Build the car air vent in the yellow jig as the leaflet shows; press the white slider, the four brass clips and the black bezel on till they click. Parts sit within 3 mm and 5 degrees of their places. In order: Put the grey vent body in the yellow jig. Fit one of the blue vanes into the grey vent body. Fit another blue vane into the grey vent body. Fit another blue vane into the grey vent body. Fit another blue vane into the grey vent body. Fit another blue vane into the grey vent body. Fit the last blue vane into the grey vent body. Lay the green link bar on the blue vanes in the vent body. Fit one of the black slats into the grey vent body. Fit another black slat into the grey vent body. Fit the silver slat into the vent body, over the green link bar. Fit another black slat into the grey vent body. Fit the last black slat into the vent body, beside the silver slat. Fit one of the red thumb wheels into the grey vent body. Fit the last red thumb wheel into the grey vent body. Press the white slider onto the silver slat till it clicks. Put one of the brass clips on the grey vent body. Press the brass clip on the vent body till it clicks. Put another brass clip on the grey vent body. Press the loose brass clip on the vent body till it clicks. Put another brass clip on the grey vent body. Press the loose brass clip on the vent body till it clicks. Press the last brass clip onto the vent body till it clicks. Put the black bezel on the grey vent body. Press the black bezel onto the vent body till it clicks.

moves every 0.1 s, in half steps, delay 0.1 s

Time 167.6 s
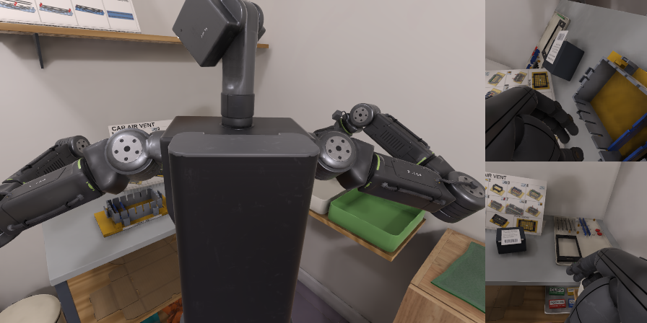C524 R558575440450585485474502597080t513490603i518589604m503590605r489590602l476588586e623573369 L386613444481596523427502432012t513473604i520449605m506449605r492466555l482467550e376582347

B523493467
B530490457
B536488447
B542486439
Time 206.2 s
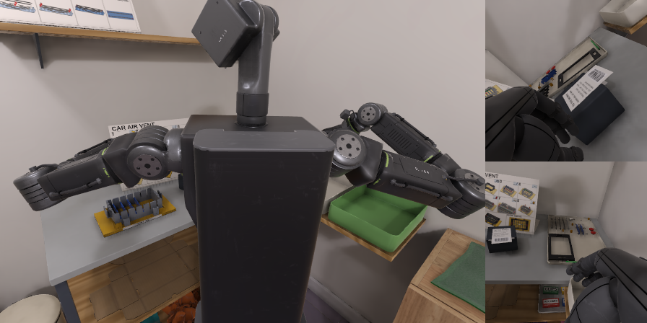C524 R566575445450585485475502597080t513490603i518589604m503590605r489590602l476588586e630573373 L424615478517598513442520421011t512473605i520449606m506449605r492466555l482467550e382584387

L538478561488474493500
L523486535
L513492515
hold
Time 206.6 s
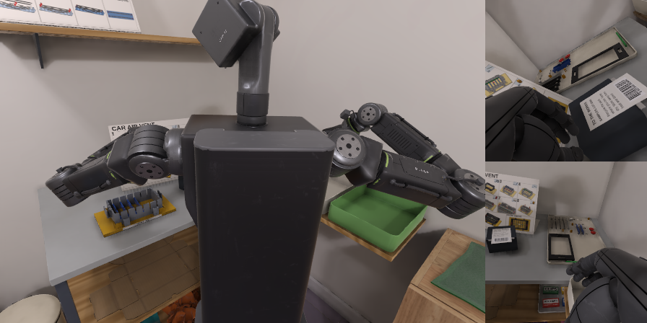C524 R566576445450585485475502597080t513490603i518589604m503590605r489590602l476588586e630573373 L429612488519598508453516413011t512473605i520449606m506449605r492466555l482467550e386588395

hold
hold
hold
B506498492
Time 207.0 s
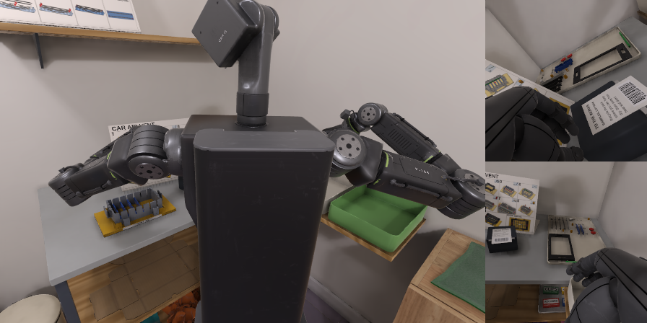C524 R566575445450585485475502597080t513490603i518589604m503590605r489590602l476588586e630573373 L430611488519598509454517413011t512473605i520449606m506449605r492466555l482467550e386588396

B517495479
B528492465
B538488452
B546485442
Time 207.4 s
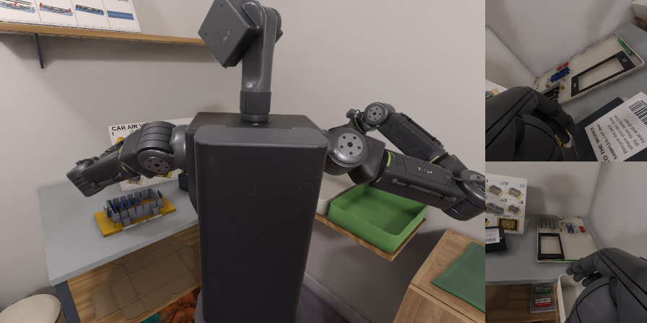C524 R574575448449585490483502598080t513490603i518589604m503590605r489590602l476588586e632573372 L442611502520598508448517417011t512473605i520449606m506449605r492466555l482467550e390588410

B551483435
B554482431
B554482430
B551483434
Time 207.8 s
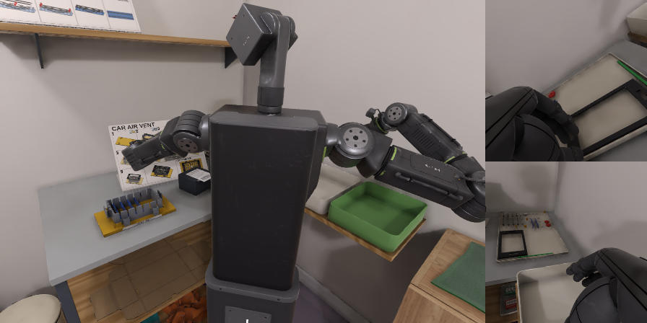C524 R597575456448585500503502600080t513490603i518589604m503590605r489590602l476588586e638573370 L479611535520598503432517429011t512473605i520449606m506449605r492466555l482467550e409588453

B546484441
B539487451
B529491463
B518495476
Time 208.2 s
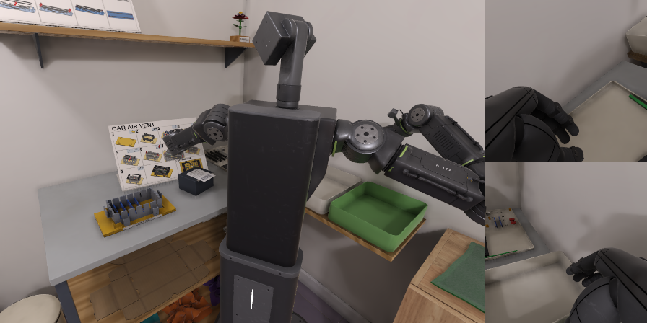C524 R618576459448585508519502598080t513490603i518589604m503590605r489590602l476588586e644574366 L515611556520598500421516441011t512473605i520449606m506449605r492466555l482467550e433588489

hold
L493498496
hold
hold
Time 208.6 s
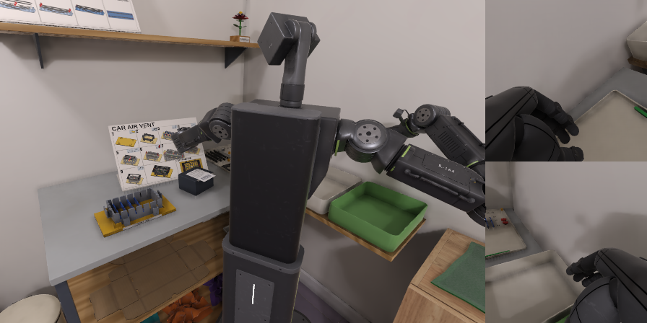C524 R621575458449585510522502598080t513490603i518589604m503590605r489590602l476588586e645574364 L520611558521598500419517443011t512473605i520449606m506449605r492466555l482467550e439588497

hold
hold
hold
hold
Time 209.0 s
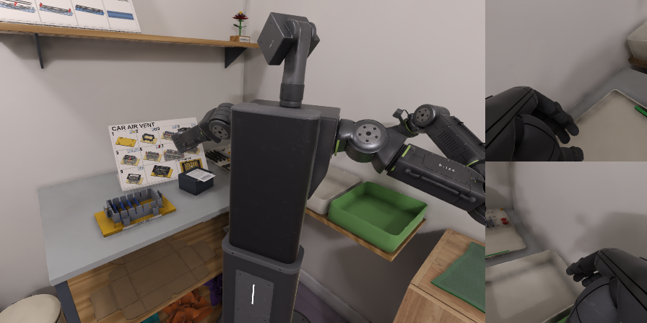C524 R621576458449585510522502598080t513490603i518589604m503590605r489590602l476588586e645573365 L520611559521598499419516443011t512473605i520449606m506449605r492466555l482467550e439588497

L491506516502498501500
L484516537503496504500
L474528563504494505500
L464536581505494507500
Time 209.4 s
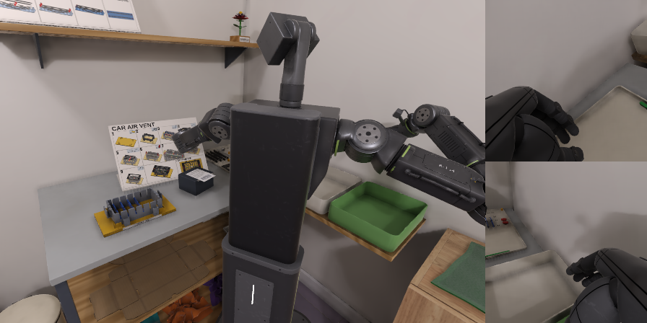C524 R621575458449585510522502598080t513490603i518589604m503590605r489590602l476588586e645573365 L519613563520598500420516442011t512473605i520449606m506449605r492466555l482467550e440588497

L459544594507492508500
L460548601509492509500
L464552603508492511500
L468552603505492512500
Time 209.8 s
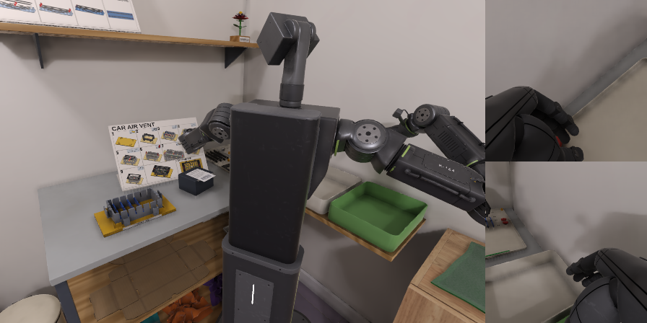C524 R621575458449585510522502598080t513490603i518589604m503590605r489590602l476588586e645573365 L512621579515599504421515440011t512473605i520449606m506449605r492466555l482467550e446590501

L473550595505492512500
L476548580503492511500
L481542560
L486534542
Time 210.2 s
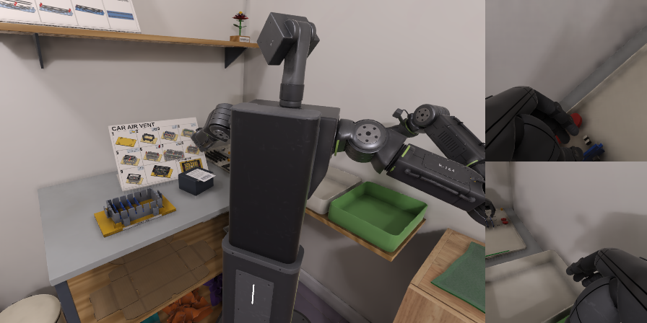C524 R621575458449585510522502598080t513490603i518589604m503590605r489590602l476588586e645573365 L508629594509599505423511437011t512473605i520449606m506449605r492466555l482467550e458590509

L492522523
hold
hold
hold
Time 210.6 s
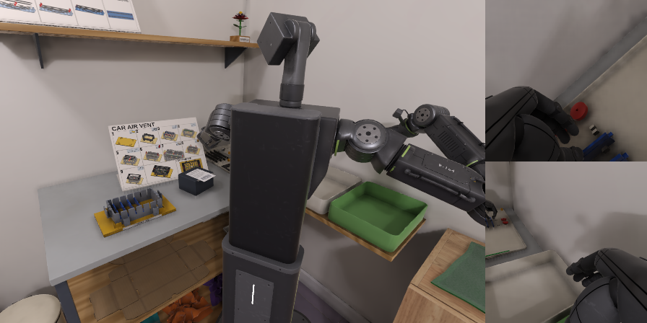C524 R621575458449585510522502598080t513490603i518589604m503590605r489590602l476588586e645573365 L506633599508599506424510436011t512473605i520449606m506449605r492466555l482467550e465589512

L498498499
hold
L498508499
L498524499
L498536499
L498540499
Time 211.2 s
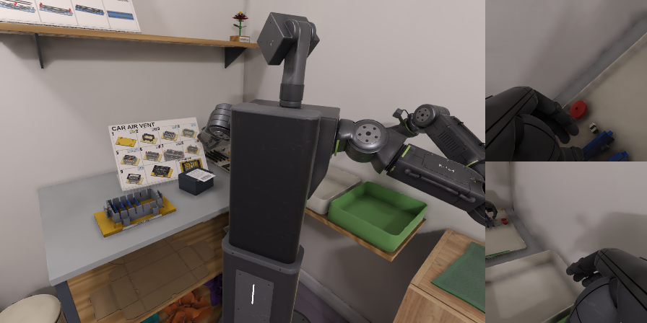C524 R621575458449585510522502598080t513490603i518589604m503590605r489590602l476588586e645573365 L506636599508599506424510436011t512473605i520449606m506449605r492466555l482467550e466589512

L501532498
L499518497
hold
hold
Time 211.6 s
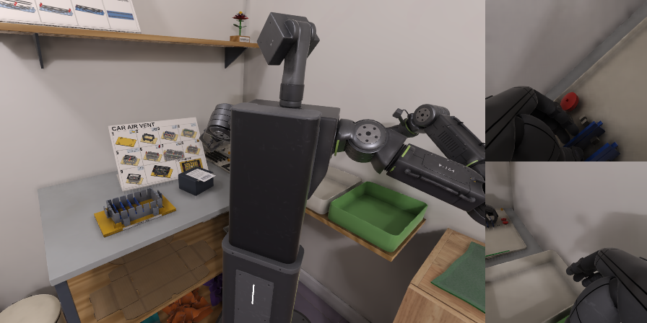C524 R621575458449585510522502598080t513490603i518589604m503590605r489590602l476588586e645573365 L506641599508599506424510436011t512473605i520449606m506449605r492466555l482467550e468590511

hold
Lt500494500i500506500m500506500
hold
Lt500493500i500507500m500506500
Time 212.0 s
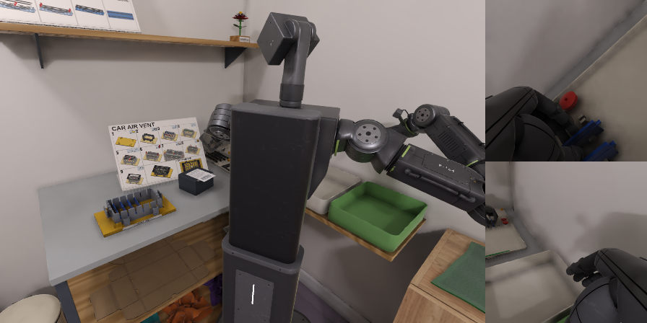C524 R621575458449585510522502598080t513490603i518589604m503590605r489590602l476588586e645573365 L506641599508599506424510436007t512470605i520451606m506451606r492466555l482467550e468590511

Lt500495499i500505499m500504499
Lt501494497i499503498
Lt501489495i498505497m499504497r500500498l500500498
Li498504498
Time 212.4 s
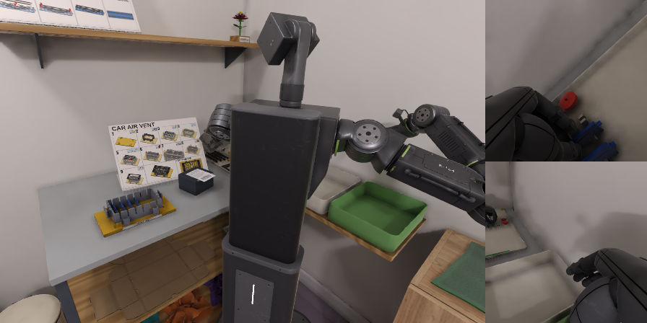C524 R621575458449585510522502598080t513490603i518589604m503590605r489590602l476588586e645573365 L506641599508599506424510436001t512468605i520455605m506454606r492467555l482467550e468590511

Lt501490497i499505499m499505498r500500497
Ll501500498
Li499506498m500505498r500500498
L498496499t501492498i499505498r500500498l501499498
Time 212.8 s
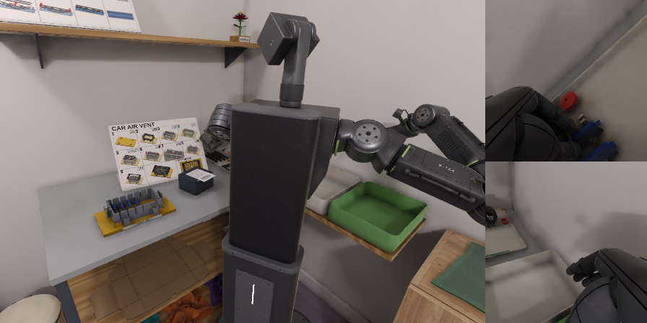C524 R621575458449585510522502598080t513490603i518589604m503590605r489590602l476588586e645573365 L506641599508599506424510436000t512467604i520455606m505454606r492467552l483467547e468590511

L498480499t501493498i499504498m500503498r500500498l500500498
L499462497t501494498i499503499l500499499
L499452497t501495498i499502499r499499499
L499452497m500502499l500499500
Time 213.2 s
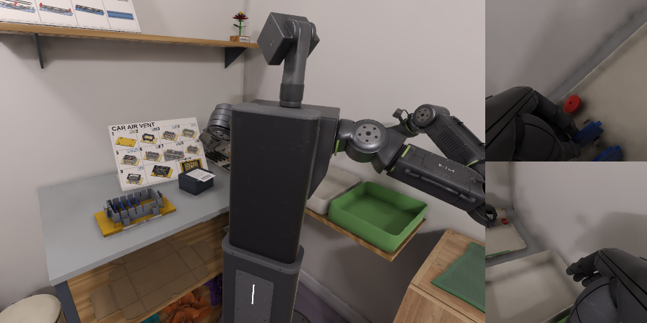C524 R621575458449585510522502598080t513490603i518589604m503590605r489590602l476588586e645573365 L506637599508599506424510436000t512467605i520455606m506454605r492467550l483467545e467590511

L499466497t501496499r500499501l500500501
hold
Ll500500502
Li500501500r500500501
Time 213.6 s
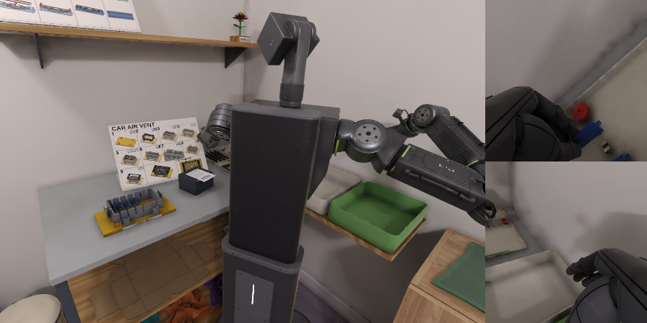C524 R621575458449585510522502598080t513490603i518589604m503590605r489590602l476588586e645573365 L506632599508599506424510436001t512468605i520455605m506454605r492466551l482466546e465588512

Lt500496499l500500501
Lr500500501
L498490492i500503499
L494474478m499501500
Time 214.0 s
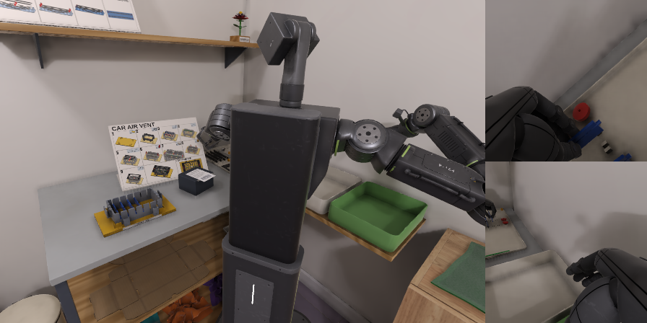C524 R621575458449585510522502598080t513490603i518589604m503590605r489590602l476588586e645573365 L506632599508599506424510436001t512468605i520454606m506454605r492466552l482466547e464588512

L485458453498504499500l500500501
L471450425494512499500i499501499
L459450404489520499500m500502499
L453454392487526499500e405480452
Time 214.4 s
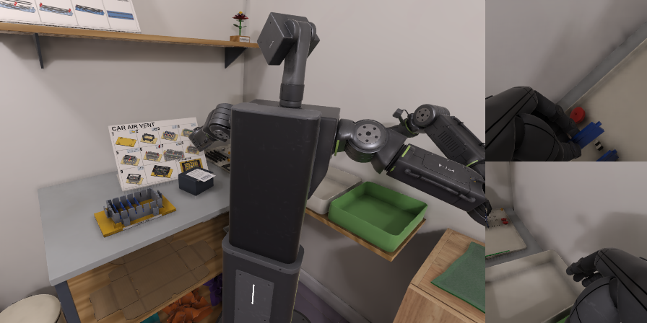C524 R621575458449585510522502598080t513490603i518589604m503590605r489590602l476588586e645573365 L503625591508600505422509439001t512468605i520455605m505454606r492466552l482466548e456589508

L451456386485530498500
L450458383483532498500
L454458381482532495500
L462458378486532492500
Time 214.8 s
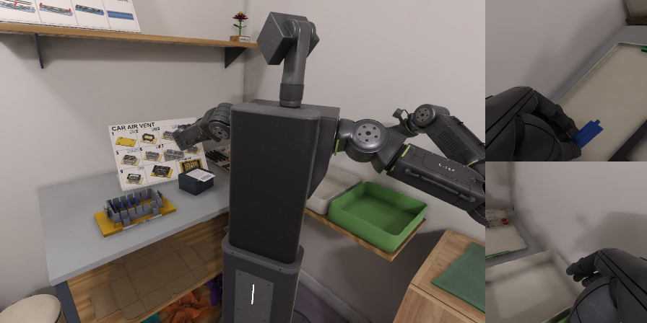C524 R621575458449585510522502598080t513490603i518589604m503590605r489590602l476588586e645573365 L495618572509600496413506452001t512468605i520454605m505454606r492466552l482466548e440585499

L475464379493532484500
L492470382500528475500
L507478396503524470500
L515484419504518472500e455460450
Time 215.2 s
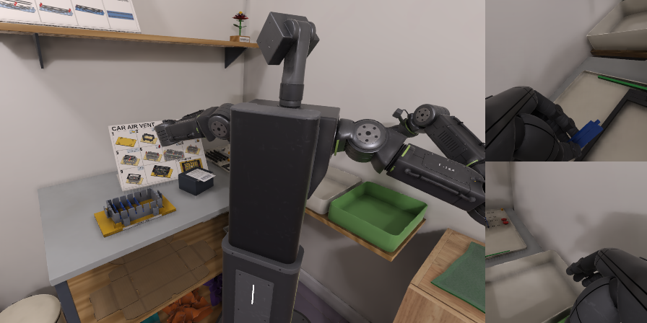C524 R621575458449585510522502598080t513490603i518589604m503590605r489590602l476588586e645573365 L492613552517598492407513467001t512468605i520454605m505454606r492466552l482466548e426578488

L514490446503514479500e473476467
L509494471
hold
hold
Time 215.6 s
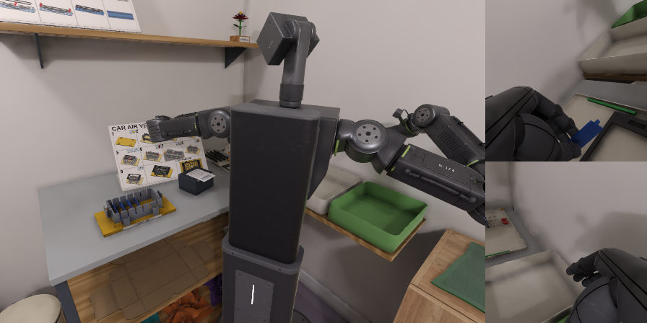C524 R621575458449585510522502598080t513490603i518589604m503590605r489590602l476588586e645573365 L494611543527596492406524474001t512468605i520454605m505454606r492466552l482466548e420572481

hold
hold
B497501504
B490503514
B479505529
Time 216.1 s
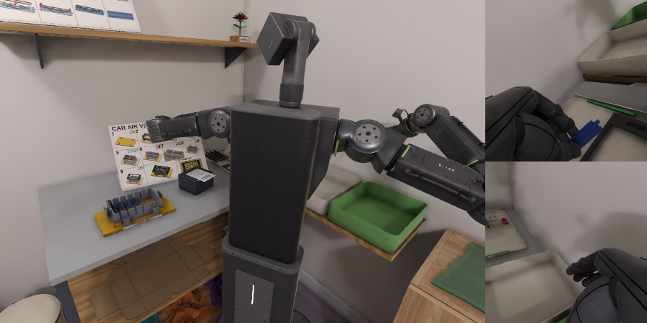C524 R620576459448585509521502598080t513490603i518589604m503590605r489590602l476588586e645573365 L493611543527596492407524473001t512468605i520454605m505454606r492466552l482466548e417572478

B468508544
B459510556
B452511565
B449511569
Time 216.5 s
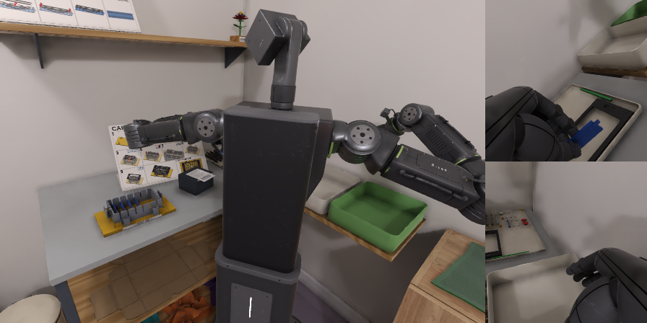C524 R603575458448585502507502600080t513490603i518589604m503590605r489590602l476588586e640574370 L465611523528596496412525460001t512468605i520454605m505454606r492466552l482466548e398572444

B449511570
B452511567
B457510560
B464509549
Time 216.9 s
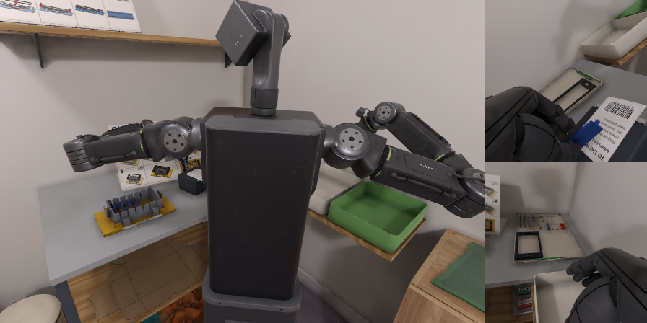C524 R579575454449585491486502599080t513490603i518589604m503590605r489590602l476588586e634573376 L430611489529596502422525443001t512468605i520454605m505454606r492466552l482466548e382572400

B473507537
B484504522
hold
hold
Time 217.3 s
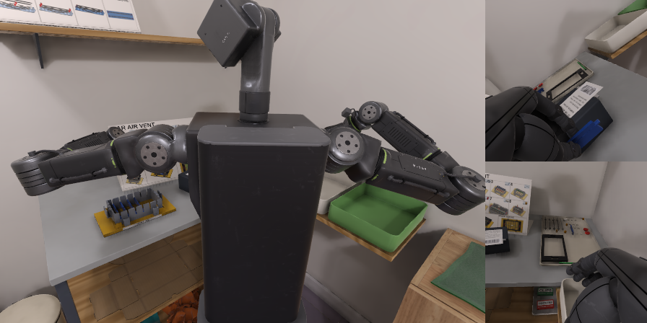C524 R568575450450585487477502597080t513490603i518589604m503590605r489590602l476588586e632573378 L417611471528596505427525436001t512468605i520454605m505454606r492466552l482466548e378572383

hold
hold
hold
L490502472504506502500
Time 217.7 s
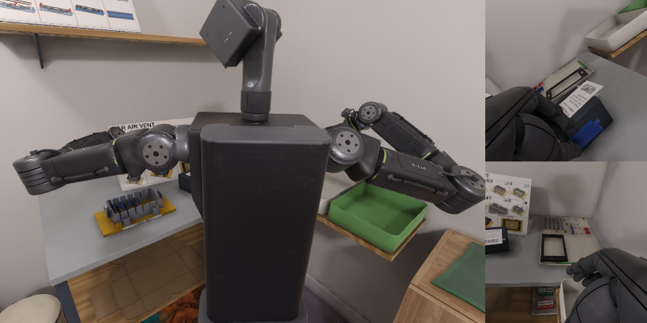C524 R569576451449585486477502597080t513490603i518589604m503590605r489590602l476588586e632573378 L418611472528596505427524436001t512468605i520454605m505454606r492466552l482466548e378572383

L482510449508510504500e503510452
L472522422514512510500
L462532400515508514500
L458542395512496521500
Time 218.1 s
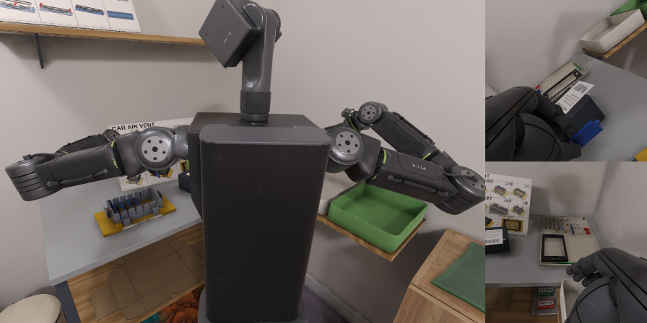C524 R569576451449585486477502597080t513490603i518589604m503590605r489590602l476588586e632573378 L415613465526596508424526440001t512468605i520454605m505454606r492466552l482466548e379575377

L459550404506486523500
L469548424503486518500
L477542446
L487528468
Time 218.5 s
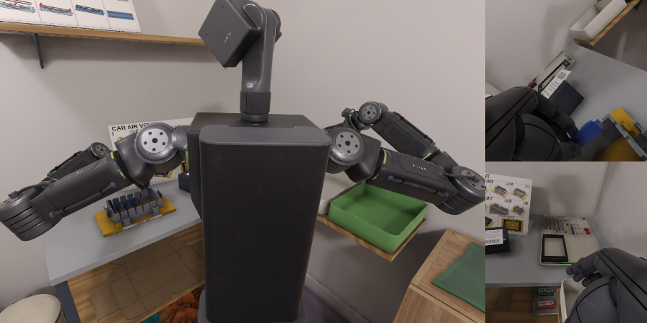C524 R569575451449585486477502597080t513490603i518589604m503590605r489590602l476588586e632573378 L409620450515598515424521438001t512468605i520454605m505454606r492466552l482466548e387586358

hold
hold
L499502498498500501500
L499500498
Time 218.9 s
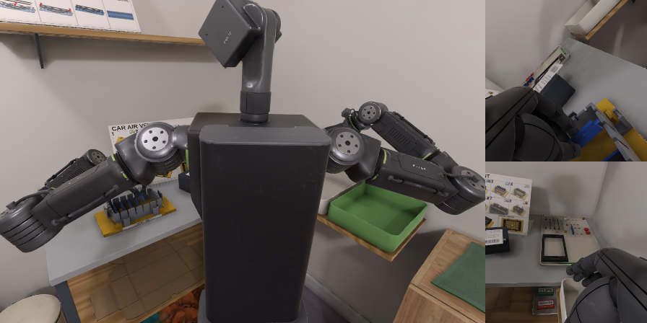C524 R569575451450585486477502597080t513490603i518589604m503590605r489590602l476588586e632573378 L407624446514598515425520437001t512468605i520454605m505454606r492466552l482466548e389587354

Le497492500
hold
hold
hold
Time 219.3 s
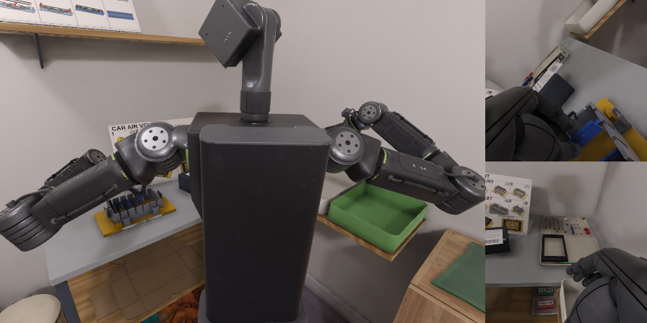C524 R569575451449585486477502597080t513490603i518589604m503590605r489590602l476588586e632573378 L407624446513598514425519437001t512468605i520454605m505454606r492466552l482466548e389587354

L503504500504500502500
L506506501506500505500
L507510503506500505500
L507512503
